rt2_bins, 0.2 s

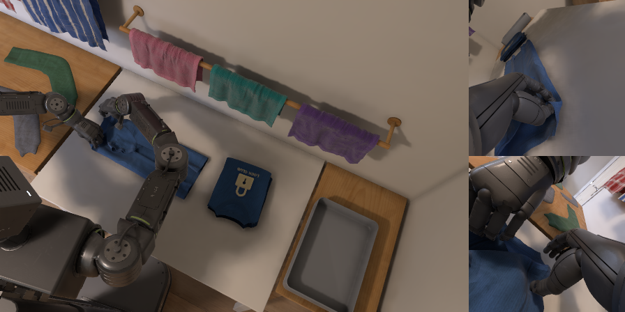R 567 111 834, 2 11 -99, 17 98 11, 51, tips 12 8 104, 18 71 105, 3 71 105, -11 71 102, -24 74 92. L 457 136 815, -1 -4 -100, 17 98 -4, 0, tips 16 -41 101, 22 -50 105, 3 -43 103, -10 -43 102, -23 -44 92. Base. Camera 7 -435 1999, 43 5 -90, 28 -96 8

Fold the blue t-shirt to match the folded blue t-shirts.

0 128 128 125 128 128 128 95 128 128 128 128 128 128 128 128 128 128 128 128 128 128 128 128 128 128 128 128 128 255 128 128 128 128 128 128 128 128 128 128 128 128 128 128 128 128 128 128
